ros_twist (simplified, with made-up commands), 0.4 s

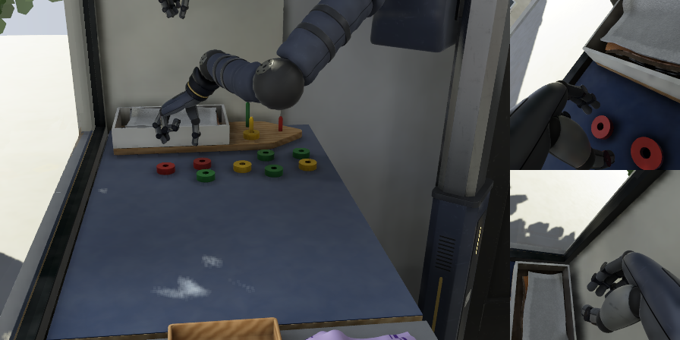R 623 196 1293, 0 0 -100, 99 13 0, 20, tips 15 29 124, 21 64 125, 4 65 125, -13 65 121, -28 66 109. L 501 343 1017, -1 0 -100, -96 -28 1, 63, tips 15 -8 125, 24 -86 126, 6 -86 126, -10 -41 65, -21 -39 59. Base. Camera -416 1414 1544, 50 -77 -40, -84 -55 1

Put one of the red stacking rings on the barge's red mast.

right_twist: {linear: {x: 0.000, y: 0.000, z: 0.000}, angular: {x: 0.00, y: 0.00, z: 0.00}}
right_gripper: {position: 0.020}
right_thumb: {thumb_x: 0.000, thumb_y: 0.000, thumb_z: 0.000}
right_index: {index_x: 0.000, index_y: 0.000, index_z: 0.000}
right_middle: {middle_x: 0.000, middle_y: 0.000, middle_z: 0.000}
right_ring: {ring_x: 0.000, ring_y: 0.000, ring_z: 0.000}
right_little: {little_x: 0.000, little_y: 0.000, little_z: 0.000}
left_twist: {linear: {x: 0.044, y: 0.060, z: -0.041}, angular: {x: 0.01, y: 0.00, z: -0.13}}
left_gripper: {position: 0.063}
left_thumb: {thumb_x: 0.000, thumb_y: 0.000, thumb_z: 0.000}
left_index: {index_x: 0.000, index_y: 0.000, index_z: 0.000}
left_middle: {middle_x: 0.000, middle_y: 0.000, middle_z: 0.000}
left_ring: {ring_x: 0.000, ring_y: 0.000, ring_z: 0.000}
left_little: {little_x: 0.000, little_y: 0.000, little_z: 0.000}
cmd_vel: {linear: {x: 0.000, y: 0.000}, angular: {z: 0.000}}
